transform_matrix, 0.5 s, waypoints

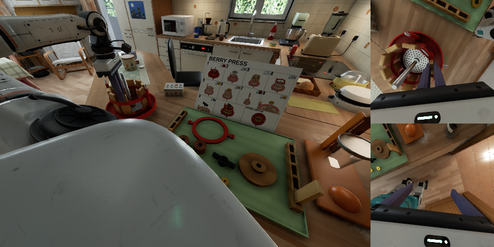R 330 -280 347, 0 0 -100, 0 -100 0, 128. L 138 636 160, 0 0 -100, -46 -89 0, 11. Base. Head 58 44. Camera 114 70 471, 38 61 -69, 85 -53 0
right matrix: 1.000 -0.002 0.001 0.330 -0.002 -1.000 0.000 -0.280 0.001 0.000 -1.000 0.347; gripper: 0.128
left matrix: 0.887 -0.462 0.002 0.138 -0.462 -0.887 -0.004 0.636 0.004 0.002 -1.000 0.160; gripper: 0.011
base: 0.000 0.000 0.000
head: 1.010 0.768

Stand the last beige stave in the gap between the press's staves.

left matrix: 0.887 -0.462 0.003 0.138 -0.462 -0.887 -0.004 0.636 0.005 0.002 -1.000 0.164; gripper: 0.026
head: 1.008 0.768
